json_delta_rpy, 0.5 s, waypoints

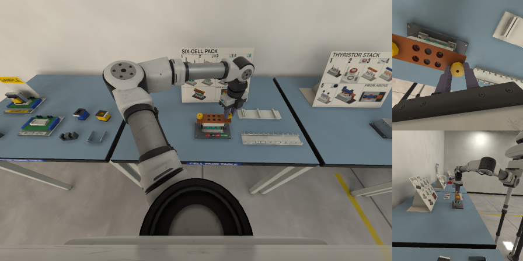R 689 -157 941, 0 -1 -100, 49 -87 0, 27. Base. Head 0 53. Camera 244 0 1408, 60 0 -80, 0 -100 0

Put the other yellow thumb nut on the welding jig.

{"arm": {"position": {"x": -0.4, "y": -0.4, "z": -5.1}, "rotation": {"roll": 0.0, "pitch": -0.1, "yaw": -3.5}, "grip": 0.00}, "head": {"pan": 0.0, "tilt": -0.1}}
